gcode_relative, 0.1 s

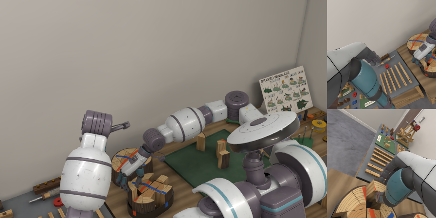R 586 275 164, 1 5 -100, 13 99 5, 27, tips 21 35 153, 30 82 155, 5 82 154. L 434 476 516, 0 0 -100, -100 0 0, 119, tips 21 14 152, 30 -130 154, 6 -130 154. Base. Camera -607 812 1368, 73 -44 -52, -52 -85 -1

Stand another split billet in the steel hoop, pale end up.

T1 G91 G1 X0.1 Y-0.4 Z-5.8 A0.0 B0.0 C0.0 S12.0
